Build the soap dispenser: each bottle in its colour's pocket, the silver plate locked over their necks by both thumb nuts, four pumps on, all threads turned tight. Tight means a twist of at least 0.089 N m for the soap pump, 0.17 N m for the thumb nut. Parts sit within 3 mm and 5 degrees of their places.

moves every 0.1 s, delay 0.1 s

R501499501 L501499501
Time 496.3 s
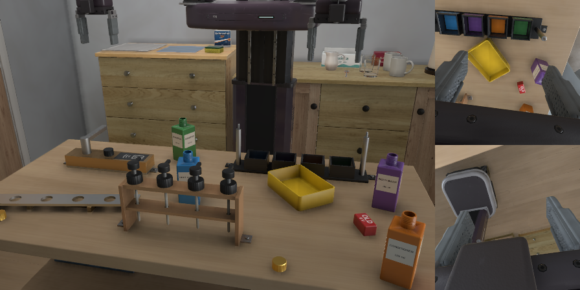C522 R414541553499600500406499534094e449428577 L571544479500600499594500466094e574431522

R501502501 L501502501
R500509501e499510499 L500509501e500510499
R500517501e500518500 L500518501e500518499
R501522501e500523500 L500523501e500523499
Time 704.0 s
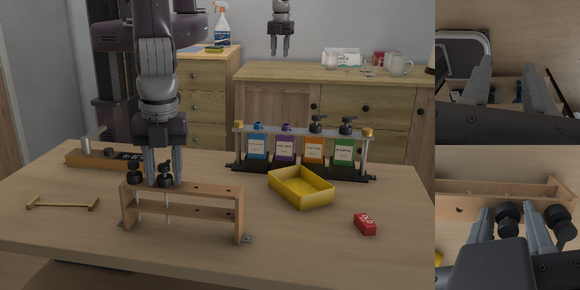C522 R478589416500600499400500499040e469479461 L566568646501600501590499457039e533450638

hold
hold
R500499501500500500484
hold
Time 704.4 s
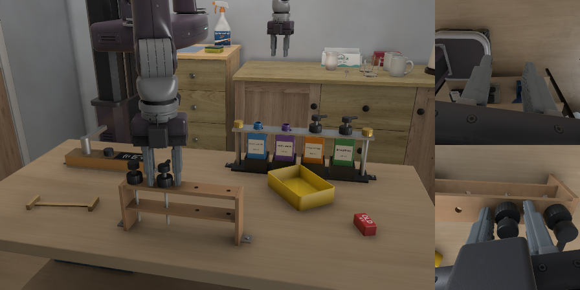C522 R478589416500600499400500499040e469479461 L566568647501600501590499457039e533450638

hold
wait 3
R499492501
R499483501
R499469501500497500500
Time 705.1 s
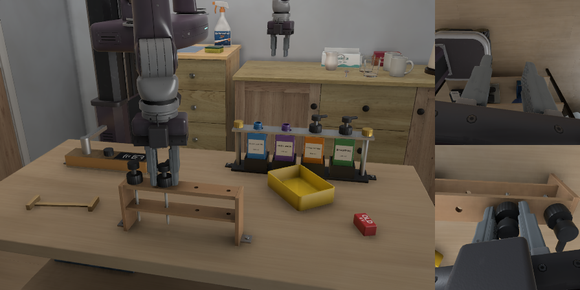C522 R478588416500600499400500499029e469478462 L566568647501600501590499457039e533450638

R499456501500490500500
R500448501500474499500
R502446503501458499500
R511454512501448500500
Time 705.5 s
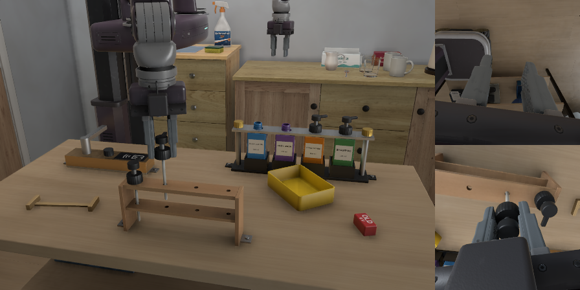C522 R478572416500600498402500481029e468466466 L566568647501600501590499457039e533450638

R522465521501445500500
R529476529500444500500
R533484533500444500500
R535491535501444500500
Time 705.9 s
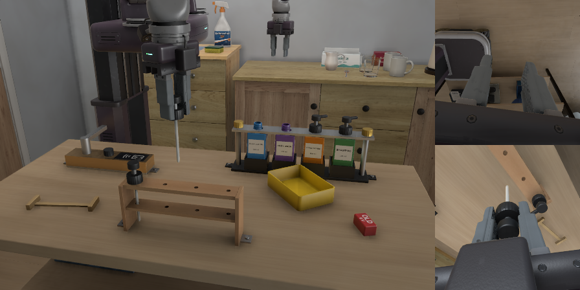C522 R486556424500600499443499418029e471453475 L566568647501600501590499457039e533450638

R535494535501444500500
R535496535501444499500
R535497535501444499500
R535498535500444500500
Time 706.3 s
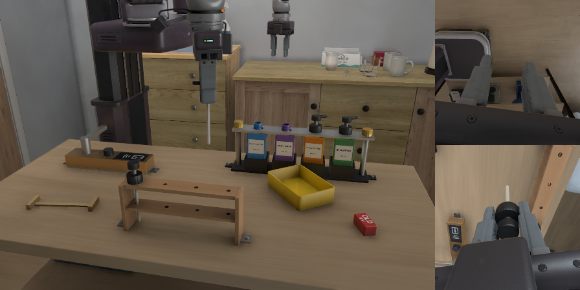C522 R501554438500600500521500402029e479448483 L566568647501600501590499457039e533450638

R535499536500444500500
R535500536501444499500
R535500535501444499500
R536499534500444499500
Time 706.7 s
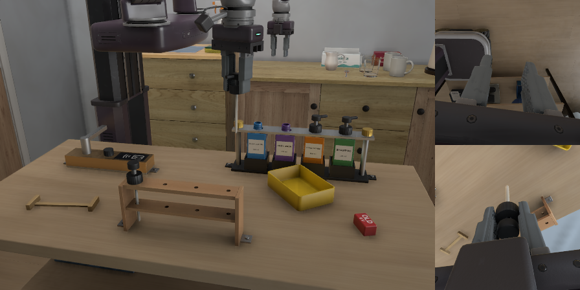C522 R516553453499600499585500448029e487446491 L566568647501600501590499457039e533450638

R536499535500444499500
R536500535501444499500
R536501535501445499500
R537501535501452499500
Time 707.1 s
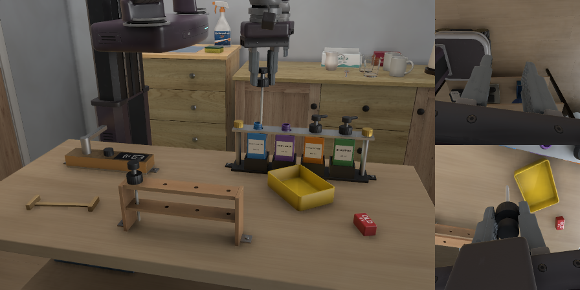C522 R531554468500600499597501526029e495446499 L566568647501600501590499457039e533450638

R535503534500462499500
R526506526500477499500
R515507516501490499500
R506505507
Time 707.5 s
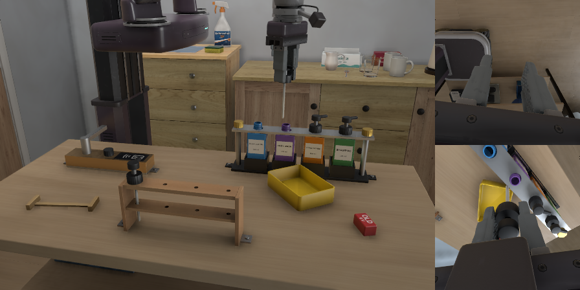C522 R545555481500600498569501572029e503448506 L566568647501600500590499457039e533450638

hold
hold
hold
R499499500
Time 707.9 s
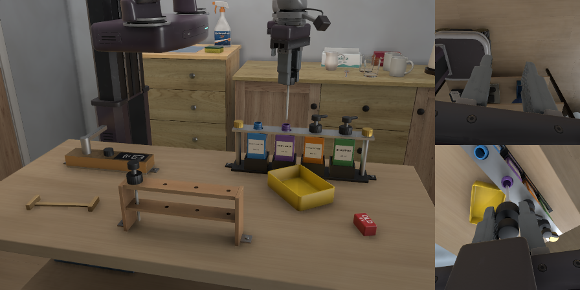C522 R547557483501600500567500574029e504449506 L566568647501600500590499457039e533450638

hold
hold
R499499499
hold
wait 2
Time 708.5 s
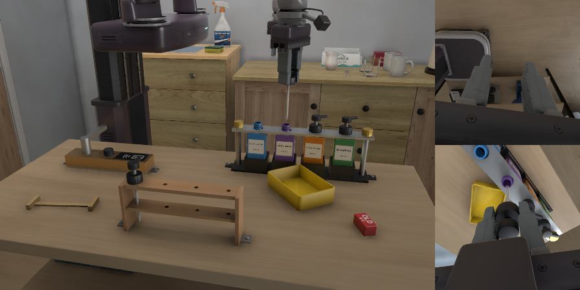C522 R547556483501600500567500574029e504449506 L566568647501600500590499457039e533450638

R499506500
R499513500
R499524500499500499500
R499532500
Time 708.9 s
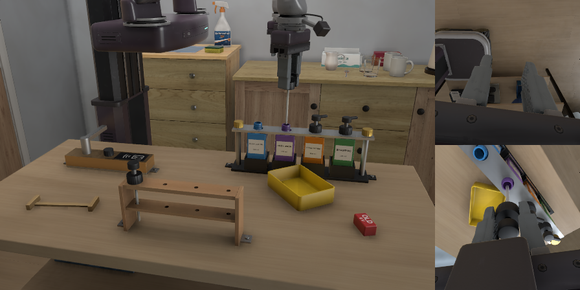C522 R547560482501600499567500574029e505451505 L566568647501600500590499457039e533450638

R498537500
R498536500500500500500
R499529500
R499521501
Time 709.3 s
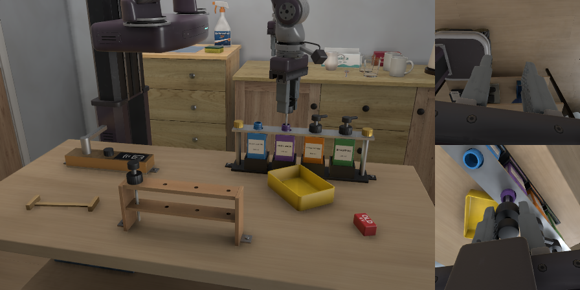C522 R547576482500600499567500574029e510461502 L566568647501600500590499457039e533450638

R498512501
R498507500
hold
R499500500
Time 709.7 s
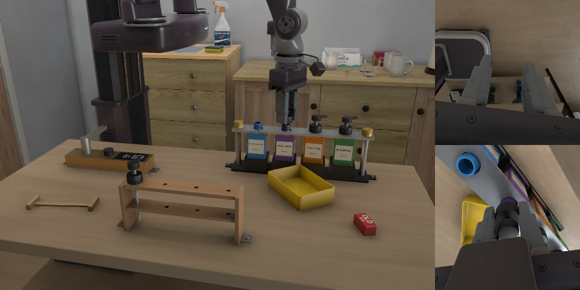C522 R547581483501600499567500574029e513466501 L566568647501600500590499457039e533450638

hold
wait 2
R500501500
R500504500
R499505500
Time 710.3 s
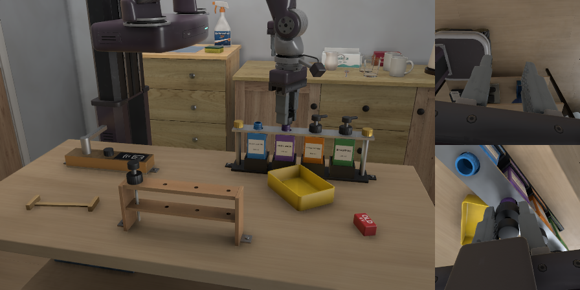C522 R547582483501600499567500574029e513466501 L566568647501600500590499457039e533450638

R499505500
R499504500
R499504500
hold
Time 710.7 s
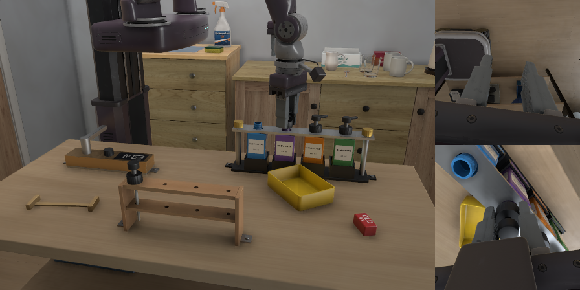C522 R547584482501600499567500574029e514468501 L566568647501600500590499457039e533450638

hold
R499500500500524500500
R499501500500547500500
R499501501500556500500
